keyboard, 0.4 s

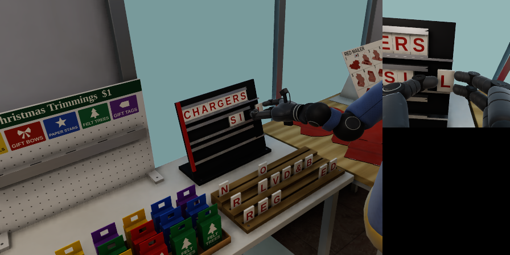R 226 470 1088, -54 22 81, 83 0 55, 30, tips 0 -28 158, 15 25 160, -15 25 160. Camera 627, -4 43 90, 100 9 0

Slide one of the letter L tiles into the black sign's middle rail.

> a4 f2 w6 x15
